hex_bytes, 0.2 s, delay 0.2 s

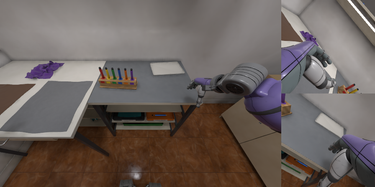R 269 365 306, 0 100 0, 0 0 100, 96, tips 15 -12 123, 21 106 124, 4 106 125, -13 107 122. L -598 315 161, 71 7 70, 70 0 -72, 40, tips 14 -19 125, 24 -74 126, 7 -74 125, -10 -40 66. Base. Head 0 49. Camera 1328, 0 75 66, 100 0 0

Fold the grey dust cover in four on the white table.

800800800800800800000800800800800800800800800800800800800800800800800800800967800800800800800800800800800800800800800903800800800
